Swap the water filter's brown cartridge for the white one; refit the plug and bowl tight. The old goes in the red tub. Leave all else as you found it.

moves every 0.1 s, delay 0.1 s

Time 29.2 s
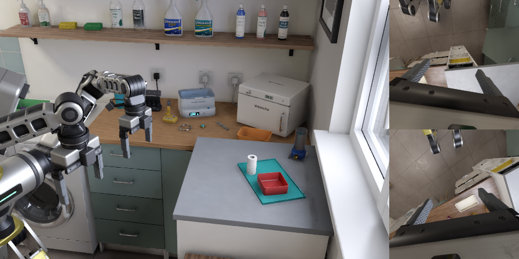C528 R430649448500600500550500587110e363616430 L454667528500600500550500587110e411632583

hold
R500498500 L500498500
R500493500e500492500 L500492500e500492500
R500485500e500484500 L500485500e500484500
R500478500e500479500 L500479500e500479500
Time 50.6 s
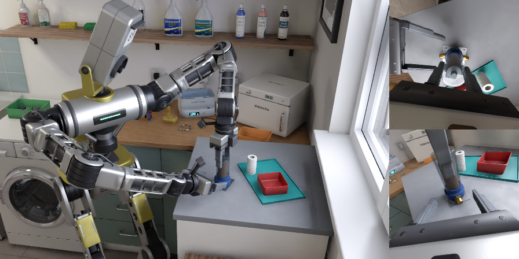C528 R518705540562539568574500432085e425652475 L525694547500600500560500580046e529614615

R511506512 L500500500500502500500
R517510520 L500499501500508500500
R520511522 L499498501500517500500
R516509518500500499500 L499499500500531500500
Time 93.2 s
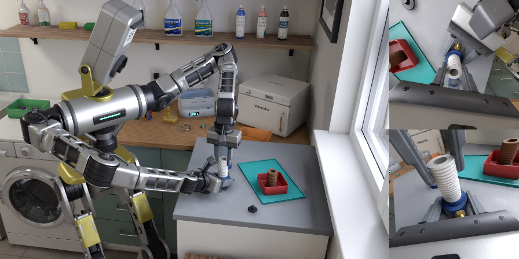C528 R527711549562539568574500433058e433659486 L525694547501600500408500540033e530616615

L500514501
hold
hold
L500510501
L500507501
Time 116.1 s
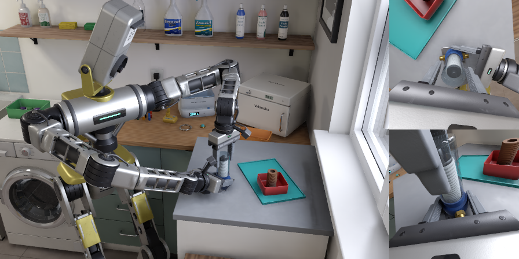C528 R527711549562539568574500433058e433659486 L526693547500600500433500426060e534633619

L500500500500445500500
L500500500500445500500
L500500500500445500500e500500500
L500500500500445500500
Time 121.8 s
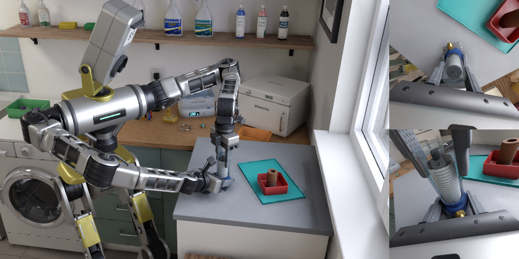C528 R527711549562539568574500433058e433659486 L526693547500600500531500405046e534632618

L500500500500543500500e501505501
L500500500500533500500
L500500500500524500500
L500500500500519500500
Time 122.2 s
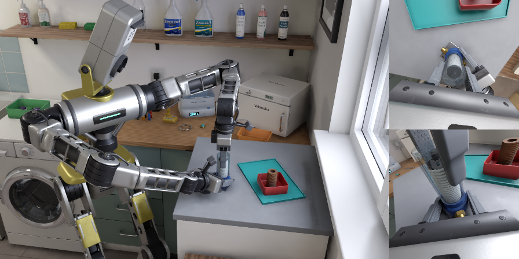C528 R527711549562540568574500433058e433659486 L526693547500600500484500401046e534633619

L500500500500517500500
L500500500500516500500
L500500500500516500500
L499500500500516500500
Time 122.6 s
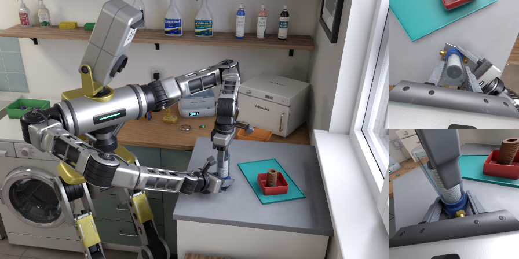C528 R527711549562539568574500433058e433659486 L526693547500600500460500409046e534633619

L499500500500517500500
L500500500500517500500
L500500500500516500500
L500500500500516500500
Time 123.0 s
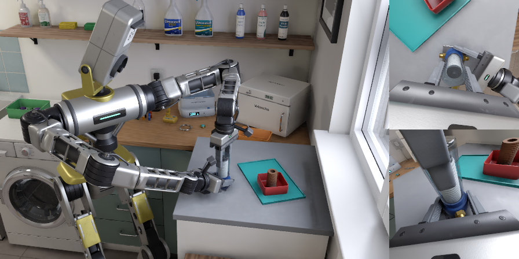C528 R527711549562539568574500433058e433659486 L526693547500600500438500421046e534633619

L500500500500516500500
L500500500500516500500
L500500500500516500500
L500500500500516500500
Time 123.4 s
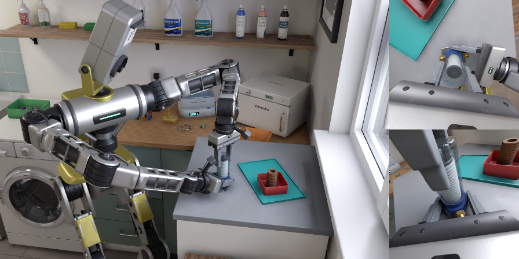C528 R527711549562539568574500433058e433659486 L526693547500600500422500438046e534633619

L500500500500517500500
L500500500500517500500
L500500500500516500500
L500500500500516500500e501505501
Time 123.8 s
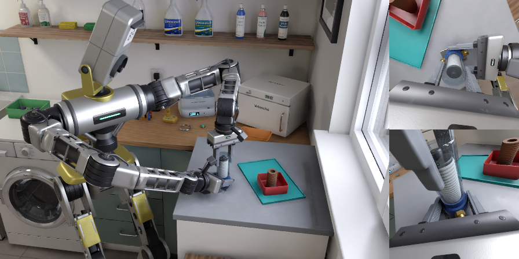C528 R527711549562539568574500433058e433659486 L526694547500600500409500459046e534632619

L500500500500516500500
L500500500500517500500
L499500500500517500500
L499500500500517500500
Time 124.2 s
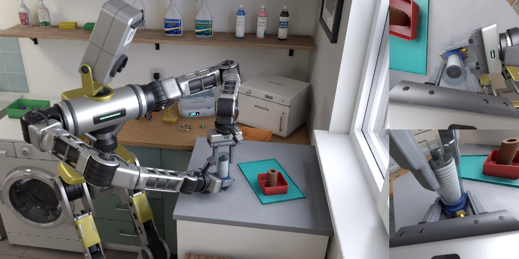C528 R527711549562539568574500432058e433659486 L526694547500600500402500481046e535634619

L499499500500517500500
L500500500500516500500
L500499500500511500500
hold
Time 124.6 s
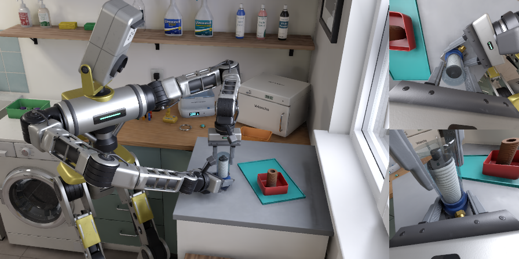C528 R527711549562539568573500432058e433659485 L526694547500600500400500503046e534634619

hold
L499499500500502500514
hold
hold
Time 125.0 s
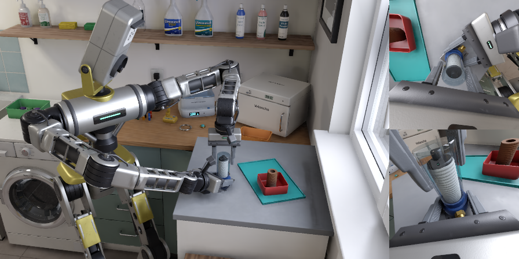C528 R527711549562539568574500432058e433659485 L525693547500600500400500504060e534633619

hold
L500501500500499500500
L500500500500492500500
L500500500500482500500
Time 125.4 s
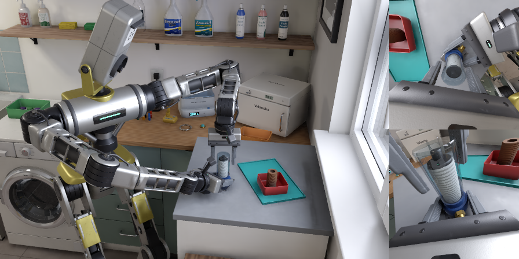C528 R527711549562539568574500433058e433659486 L525693547500600500400500503060e534633619

L500500500500467500500
L500500500500455500500
L500500500500449500500
L500500500500447500500e500502500
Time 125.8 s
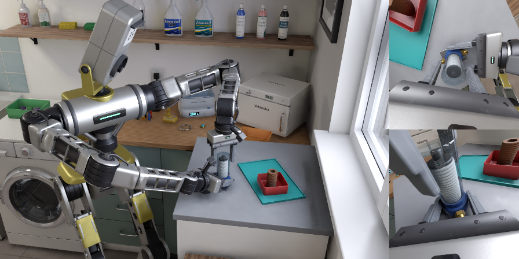C528 R527711549562539568574500433058e433659486 L525693547500600500417500445060e534632619

L500500500500447500500
L500500500500447500500
L500500500500447500500
L500500500500447500500
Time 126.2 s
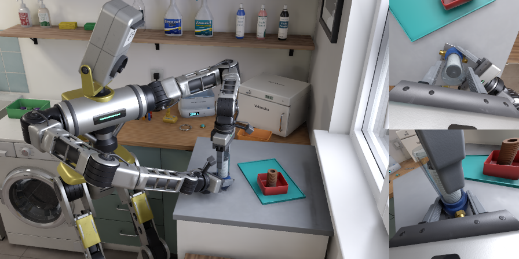C528 R527711549562539568574500433058e433659486 L525693547500600500470500405060e534633619

L500500500500447500500e500500500
L500500500500447500500
L500500500500447500500
L500500500500447500500
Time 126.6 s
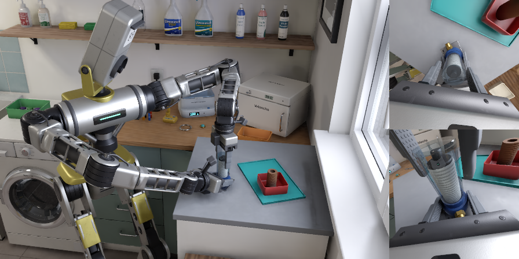C528 R527711549562539568574500433058e433659486 L525693547500600500546500411060e534632619

L500500500500447500500e500500500
L500500500500447500500
L500500500500448500500
L500500500500448500500
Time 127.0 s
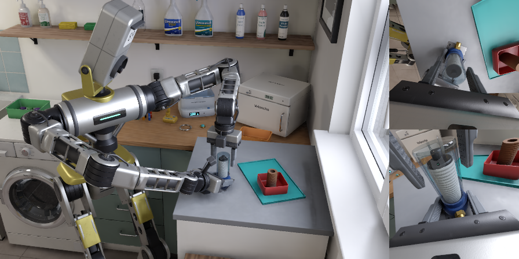C528 R527711549562539568574500433058e433659486 L526693547500600500595500468060e534632619

L500500500500447500500e501502500
L500500500500447500500
L500500500500447500500
L500500500500449500500
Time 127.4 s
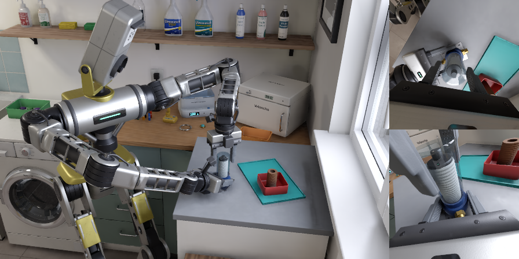C528 R527711549562539568574500433058e433659486 L525694547500600500590500543060e534631618

L500500500500457500500
L500500500499467500500
L500499500499482500500
hold
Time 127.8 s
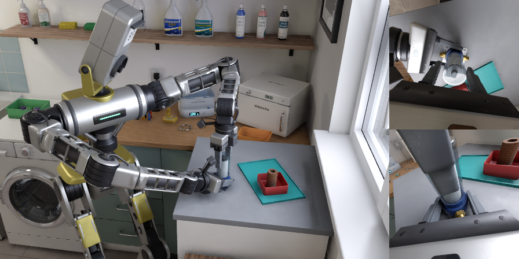C528 R527711549562539568574500433058e433659486 L525693547501600500553500585060e534630618

hold
L500501500500500500474
hold
hold
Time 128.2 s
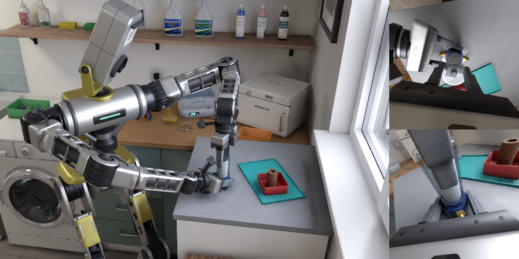C528 R527711549562539568574500433058e433659486 L526693547500600500551500586046e534630619

hold
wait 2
L499500500500504500500
L499500500500508500500
L499500500500511500500
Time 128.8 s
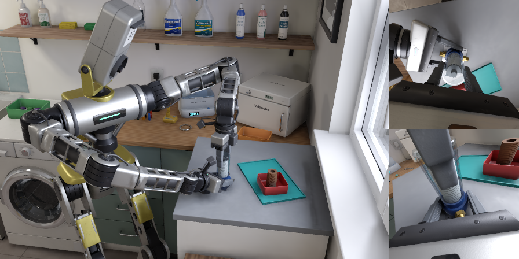C528 R527711549563539567573500432058e433659485 L526693547501600500553500585046e534630619

L499500500500513500500
R500500500500499500500 L500500500500499500500
hold
hold
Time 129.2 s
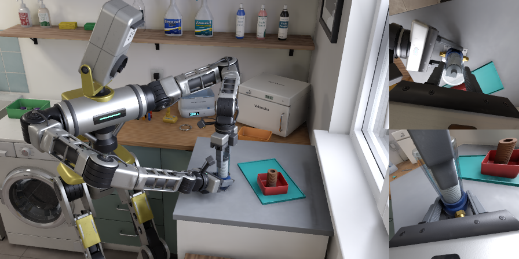C528 R527711549564539566572500430058e432659485 L526693547500600500554500584046e534630619

hold
hold
R500500500500500500527
hold
hold
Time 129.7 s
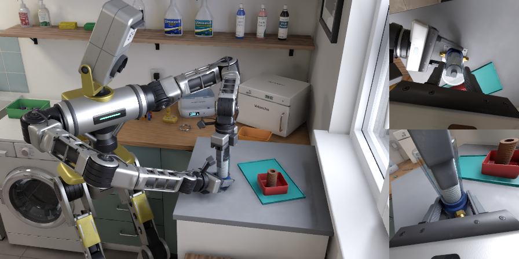C528 R527711549564539566572500431070e433659485 L526693547500600500554500584046e534630619

hold
R499499499
R494496494
R488492487
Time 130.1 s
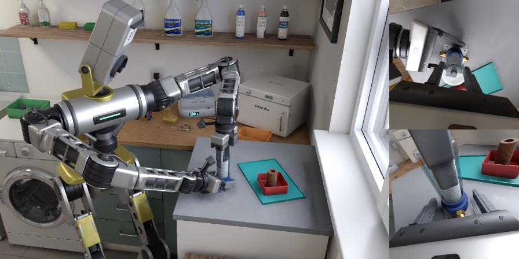C528 R527711549564539567572500431085e433659485 L526693547500600500554500584046e534630619

R480486478
R475479473500500500525 L500498500
R476469473 L500491500
R480465478 L501481501
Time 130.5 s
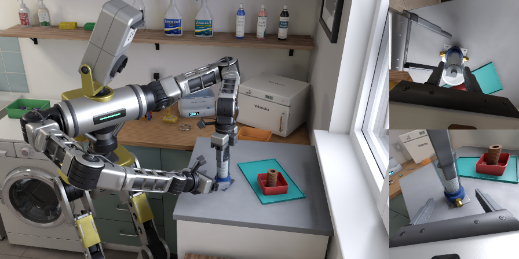C528 R517702538564539566572500430110e422650473 L526693547500600500554500584046e534630619

R485470485 L503467501
R491480491 L508459505
R496490497 L521464512
L534476520
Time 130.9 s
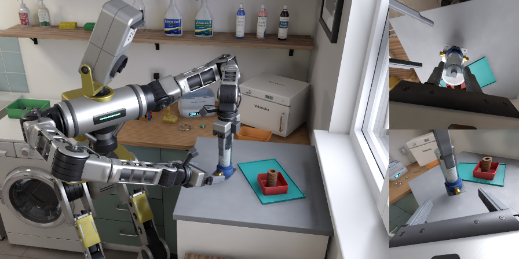C528 R513692533564539566572500431110e417643469 L528680549500600500554500584046e532628620

R500500501 L543490525
R500500500 L546498527
L546503528
L546506528
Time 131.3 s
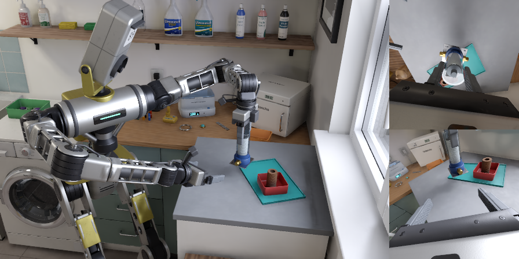C528 R512692534564539566572500431110e417642469 L549677561500600500554500584046e531637629

L547507527
L547507527
L547506527
L546506528
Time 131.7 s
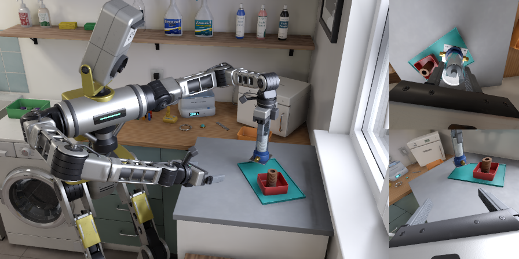C528 R512692534564539566572500431110e417642469 L566680571500600499554501584046e530641631

L547506528
L547506527e505491490
L547506527
L546506527
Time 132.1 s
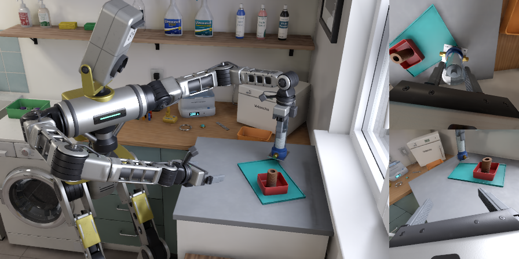C528 R512692534564539566572500431110e417642469 L586684582499600499554501584046e531640629

L544505525
L541507523501500499500
L531511517
L520514510
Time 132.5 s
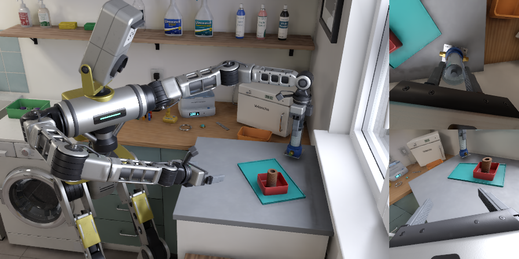C528 R512692534564539566572500431110e417642469 L603688593499600499553501585046e535634618

L510512504
L504508501
L500503500
L499500500
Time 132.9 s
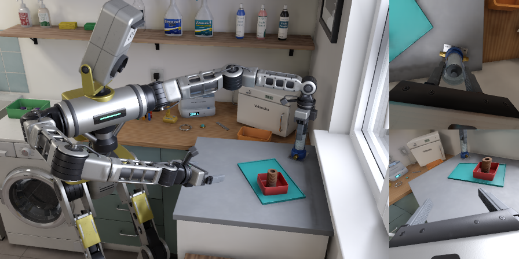C528 R513692534564539566572500431110e417642469 L607693594500600500554500584046e537635611

hold
hold
L499501500500500500526
hold
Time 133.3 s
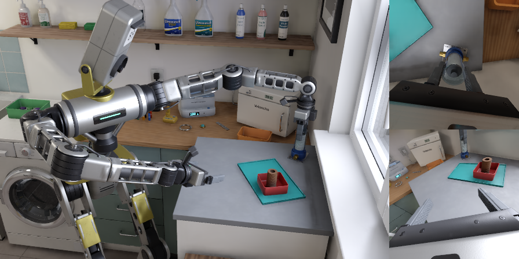C528 R512692534564539566572500431110e417642469 L607693594500600500554500584049e537635612

hold
hold
L500497500
L500490500
L500479500
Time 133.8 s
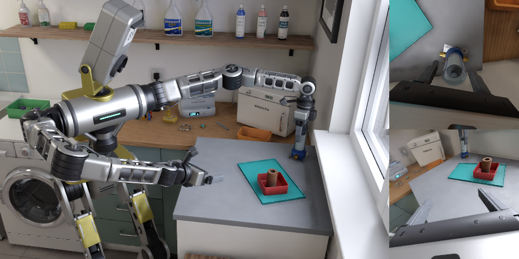C528 R512692534564539566572500431110e417642469 L607693594500600500554500584072e537635612

L500467500
L498462499
L494465497
L486474493500500501538
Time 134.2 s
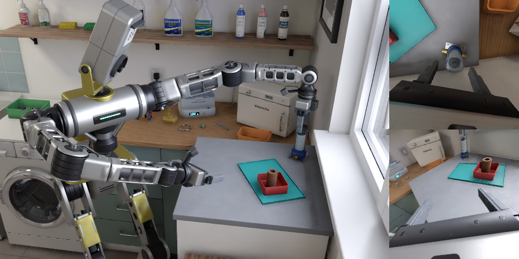C528 R512692534564539566572500431110e417642469 L607681594500600500554500584072e536631611

L475486487
L471495485
L475498487
L484500492500500500500
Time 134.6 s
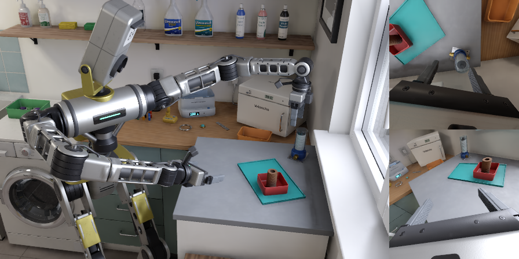C528 R512692534564539566572500431110e417642469 L598674590500600500554500584072e533629620

hold
hold
L500500500
hold
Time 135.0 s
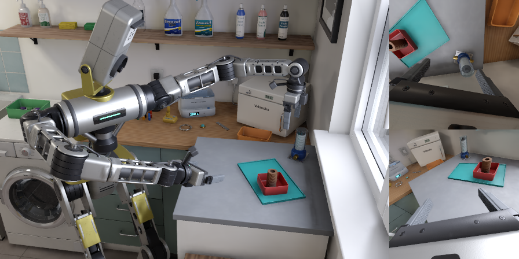C528 R512692534564539566572500431110e417642469 L594674588500600500554500584110e532631623

hold
hold
hold
hold
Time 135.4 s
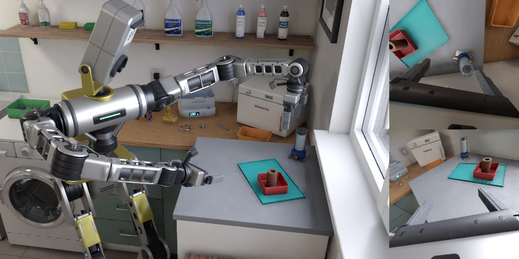C528 R512692534564539566572500431110e417642469 L594673587500600500554500584110e532631623

hold
hold
hold
hold
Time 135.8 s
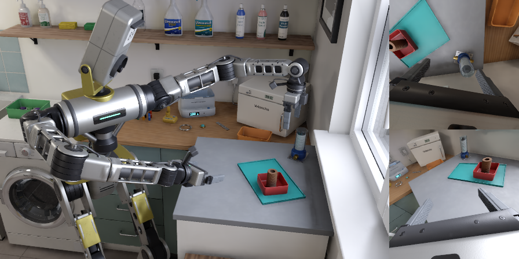C528 R512692534564539566572500431110e417642469 L594673587500600500554500584110e532631623

done
